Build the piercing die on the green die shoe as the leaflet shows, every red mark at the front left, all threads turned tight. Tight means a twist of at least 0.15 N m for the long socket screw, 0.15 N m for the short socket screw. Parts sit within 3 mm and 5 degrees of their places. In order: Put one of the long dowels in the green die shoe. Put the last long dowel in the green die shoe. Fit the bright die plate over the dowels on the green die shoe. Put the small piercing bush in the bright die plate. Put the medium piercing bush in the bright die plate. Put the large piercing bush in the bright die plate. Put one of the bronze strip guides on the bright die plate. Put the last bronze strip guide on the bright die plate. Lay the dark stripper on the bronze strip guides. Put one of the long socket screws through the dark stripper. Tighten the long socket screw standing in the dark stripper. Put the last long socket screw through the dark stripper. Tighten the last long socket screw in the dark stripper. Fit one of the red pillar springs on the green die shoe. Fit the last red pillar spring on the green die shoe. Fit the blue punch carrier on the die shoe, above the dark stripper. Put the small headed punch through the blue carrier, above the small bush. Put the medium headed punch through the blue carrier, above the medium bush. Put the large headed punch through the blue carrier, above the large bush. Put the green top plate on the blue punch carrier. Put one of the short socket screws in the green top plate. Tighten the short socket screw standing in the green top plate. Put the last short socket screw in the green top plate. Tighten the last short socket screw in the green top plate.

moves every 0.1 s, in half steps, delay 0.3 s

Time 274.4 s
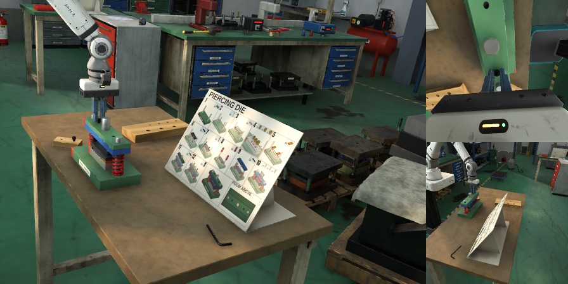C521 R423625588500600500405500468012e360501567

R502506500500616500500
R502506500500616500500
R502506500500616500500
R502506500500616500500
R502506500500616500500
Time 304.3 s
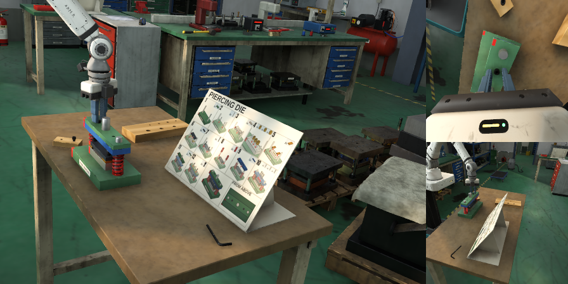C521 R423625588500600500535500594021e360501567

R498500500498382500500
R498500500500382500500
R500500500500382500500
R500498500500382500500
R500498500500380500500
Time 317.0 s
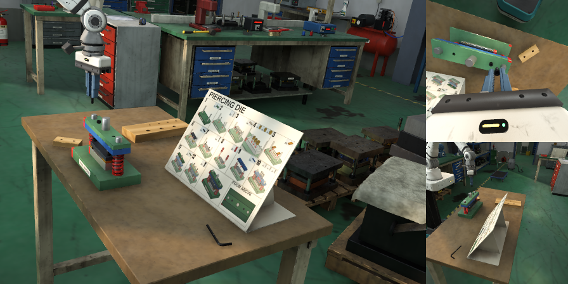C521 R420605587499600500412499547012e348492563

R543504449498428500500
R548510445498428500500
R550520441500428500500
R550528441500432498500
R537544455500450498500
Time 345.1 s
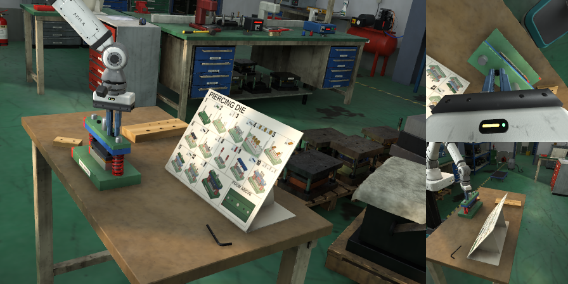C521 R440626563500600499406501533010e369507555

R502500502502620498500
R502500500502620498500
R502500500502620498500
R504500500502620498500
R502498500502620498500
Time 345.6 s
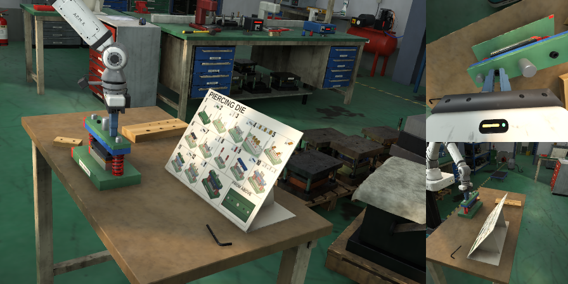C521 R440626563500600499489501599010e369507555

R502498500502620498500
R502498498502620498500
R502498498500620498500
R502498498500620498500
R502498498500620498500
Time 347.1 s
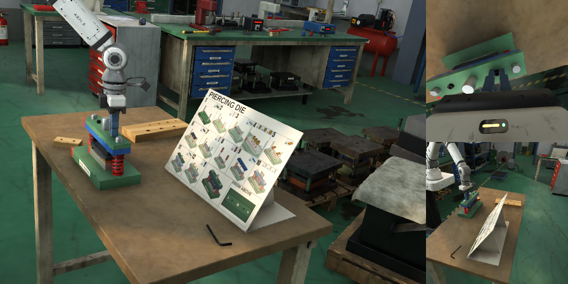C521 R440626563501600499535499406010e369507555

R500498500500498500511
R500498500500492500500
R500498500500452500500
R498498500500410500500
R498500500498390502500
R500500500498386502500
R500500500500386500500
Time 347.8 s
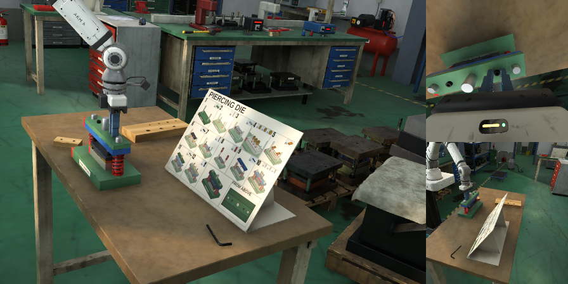C521 R440626563501600499557499418021e369507555

R500500498500386500500
R498500498498386500500
R500500500498386502500
R500500502498386502500
R500500500500386502500
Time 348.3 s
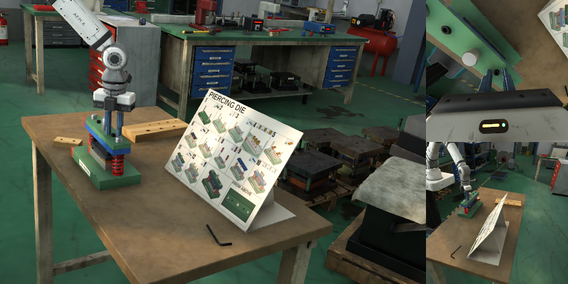C521 R440626563501600499600499509021e369507555

R498498500500386500500
R500498498498386500500
R500500500498386500500
R500500500498386502500
R500500500498388502500
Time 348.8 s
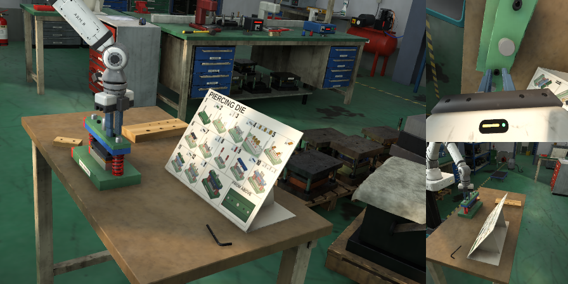C521 R440626563501600499530500595021e369507555

R500500500500386500500
R500500500500386500500
R500498500498386502500
R500498500498386502500
R498500500498386500500
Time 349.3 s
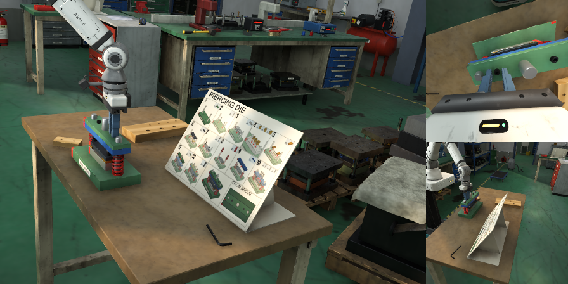C521 R440626563501600500439501580021e369507555

R498500498500386500500
R500500500500386500500
R502500500498386500500
R500500500498386500500
R498498500498386502500
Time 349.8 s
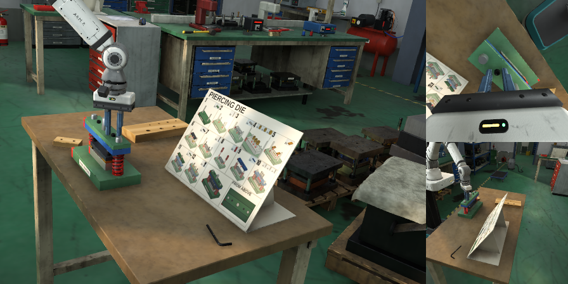C521 R440626563501600500401500486021e369507555

R500498500498394502479
R500500500500434500500
hold
hold
R500500500500508500500
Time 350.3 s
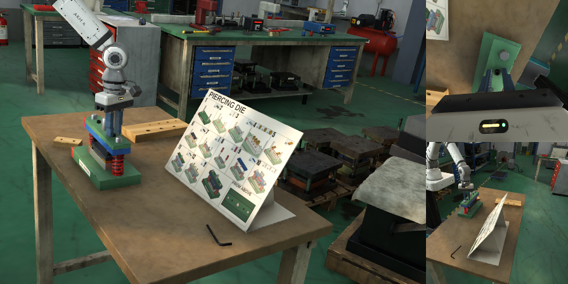C521 R440626563500600499459499409019e369507555

R500500500500548500500
R500500500502592500500
R500498500502612498500
R500498500500614498500
R500498502500614500500
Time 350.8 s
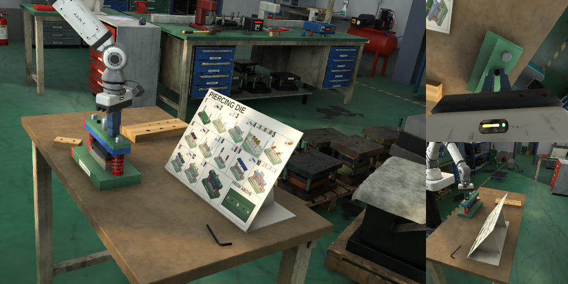C521 R440626563500600499441500419011e369507555

R500498502502616500500
R500498502502616498500
R502498502502616498500
R502498502502614498500
R502498502502614498500
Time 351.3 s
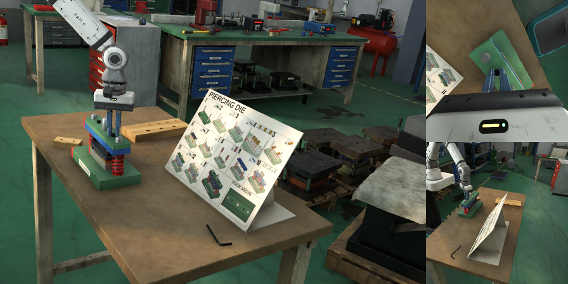C521 R440626563500600499401500514010e369507555

R502498502502616498500
R502498500502616498500
R502498500502616498500
R502498500502616498500
R502498500500614498500
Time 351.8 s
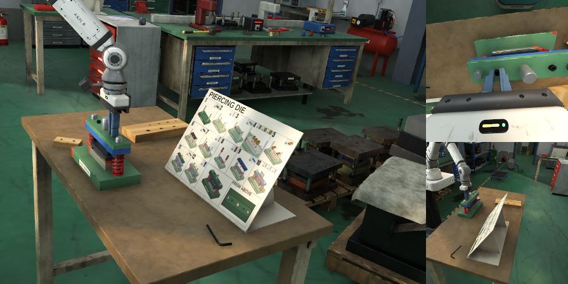C521 R440626563500600499475501597010e369507555

R502498500500614498500
R502498500502616498500
R502498500502616498500
R502498500500616498500
R502498500500616498500
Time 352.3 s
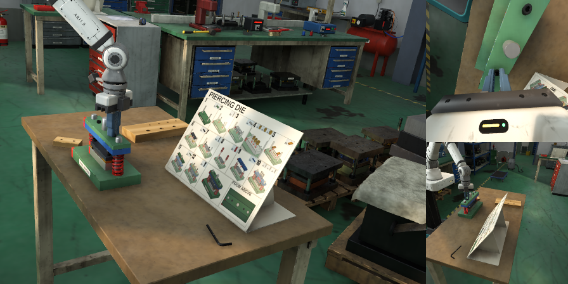C521 R440626563500600499566501576010e369507555

R500498500502618498500
R502498500502610498500
R502498500500568498500
R500498500500524498500
hold
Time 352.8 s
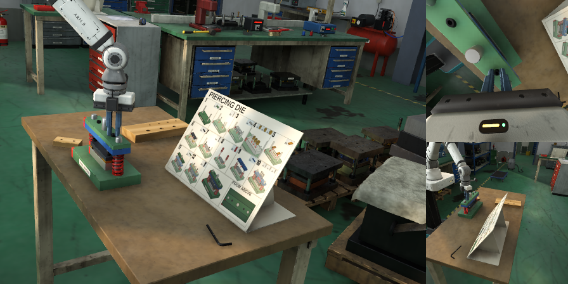C521 R440626563500600500598500479012e369507555

R500498500500500500500
hold
hold
R500498500500548498500
R500498500500590498500
R500498500500568500500
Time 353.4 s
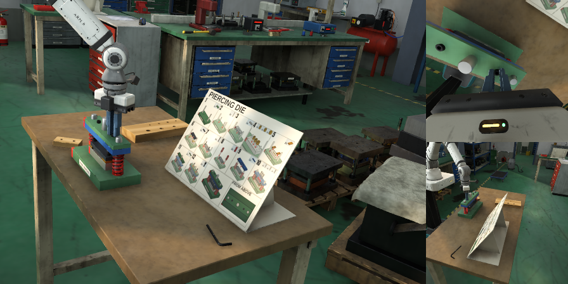C521 R440626563500600499591499459011e369507555

R500498500500526500500
hold
hold
R500498500500502500512
hold
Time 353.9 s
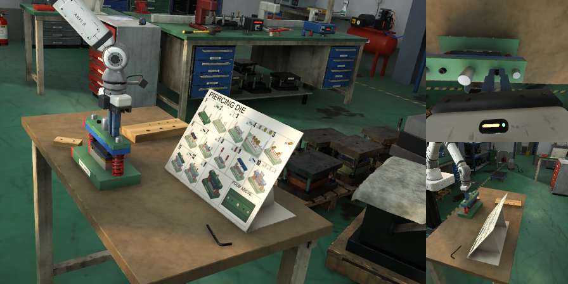C521 R440626563500600499566499425011e369507555

hold
hold
R500498498
R502484494
R506466488
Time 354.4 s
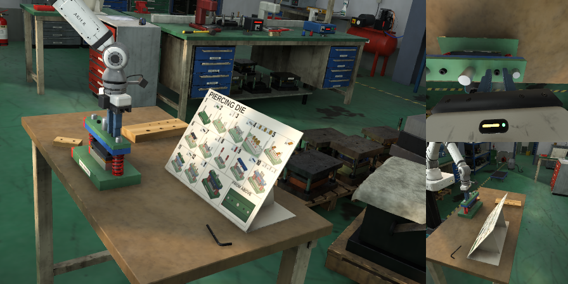C521 R440626563500600499565499424023e369507555

R511448482
R515434478502500500540
R519418477502500500540
R519412475500500500540
R517418474500500500540
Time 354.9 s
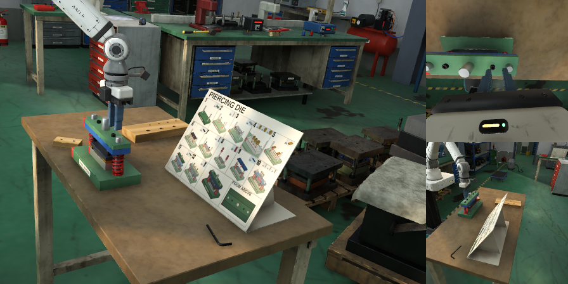C521 R442615560500600500565500424023e365504553

R515432478500500502540
R512450484500500502540
R508466488500500500540
R502482494
hold
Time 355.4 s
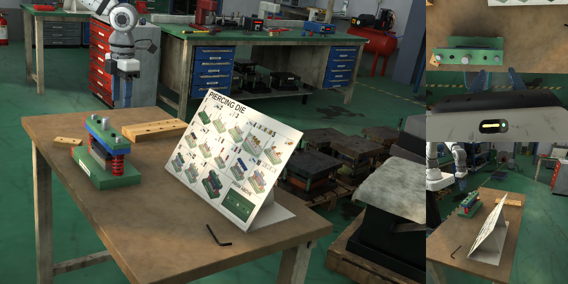C521 R447596554500600500565500424059e361500550

hold
hold
hold
hold
hold
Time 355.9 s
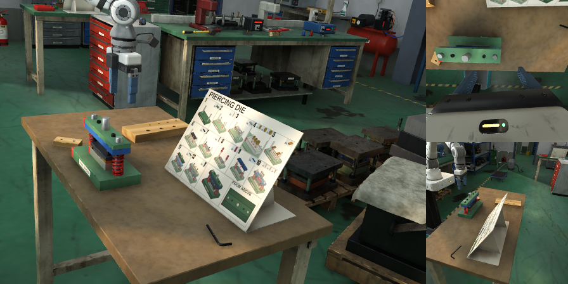C521 R447593553500600500565500424090e361499549

hold
hold
hold
hold
hold
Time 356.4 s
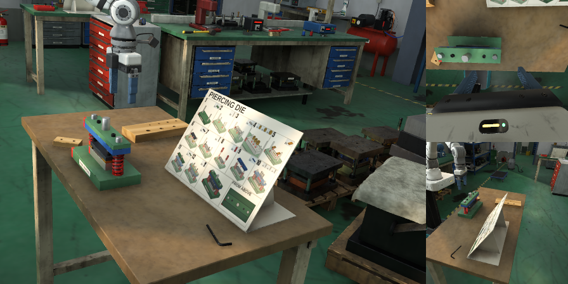C521 R447593553500600500565500424090e361500550

hold
hold
hold
hold
hold
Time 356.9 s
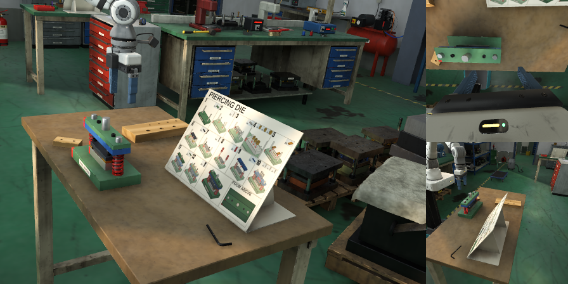C521 R447593553500600500565500424090e361500550

done
